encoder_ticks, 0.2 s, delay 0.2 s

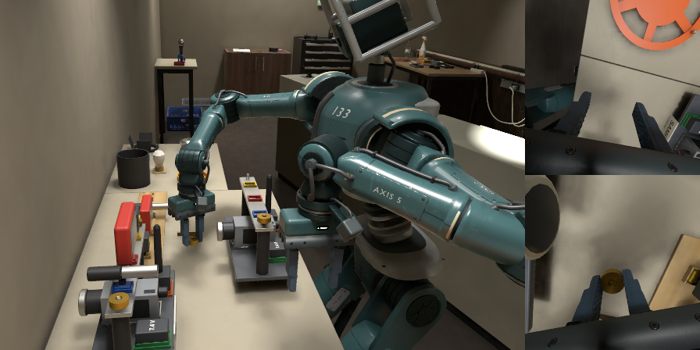R joints 82 33 -101 103 -100 76 -47, 429 -109 38, 0 1 -100, 88 47 1, 28. L joints 111 100 -96 141 99 -102 -47, 249 359 203, 0 1 -100, 100 2 0, 57. Torso joints 405. Base. Camera 453 989 628, -17 -92 -35, -99 17 4
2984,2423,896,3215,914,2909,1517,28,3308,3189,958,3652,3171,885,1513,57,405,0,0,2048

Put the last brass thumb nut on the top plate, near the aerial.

3099,2543,976,3397,1030,3028,1701,18,3307,3190,957,3652,3169,886,1512,57,405,0,0,2048
